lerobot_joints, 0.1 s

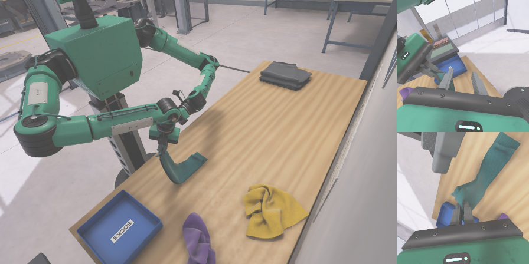R joints 88 27 -101 98 96 -92 125, 520 -113 1011, -24 -18 -95, 77 56 -30, 6. L joints 43 39 -67 111 118 -42 82, 442 -33 1032, -19 -95 -25, -83 29 -48, 44. Torso joints 749. Base. Camera 1081 -445 1646, -53 52 -67, 76 64 -10
{"right_j1.pos": 87.7, "right_j2.pos": 27.0, "right_j3.pos": -101.4, "right_j4.pos": 98.3, "right_j5.pos": 96.1, "right_j6.pos": -92.2, "right_j7.pos": 125.3, "right_grip.pos": 6, "left_j1.pos": 42.7, "left_j2.pos": 39.0, "left_j3.pos": -66.7, "left_j4.pos": 110.6, "left_j5.pos": 117.9, "left_j6.pos": -41.6, "left_j7.pos": 81.9, "left_grip.pos": 40, "t1.pos": 748.8, "forward.pos": 0.0, "left.pos": 0.0, "turn_left.pos": 0.0}

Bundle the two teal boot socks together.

{"right_j1.pos": 87.7, "right_j2.pos": 27.0, "right_j3.pos": -101.4, "right_j4.pos": 98.2, "right_j5.pos": 96.1, "right_j6.pos": -92.3, "right_j7.pos": 125.3, "right_grip.pos": 7, "left_j1.pos": 34.0, "left_j2.pos": 38.2, "left_j3.pos": -62.9, "left_j4.pos": 110.4, "left_j5.pos": 130.5, "left_j6.pos": -28.3, "left_j7.pos": 83.4, "left_grip.pos": 40, "t1.pos": 749.0, "forward.pos": 0.1, "left.pos": -0.2, "turn_left.pos": 0.0}
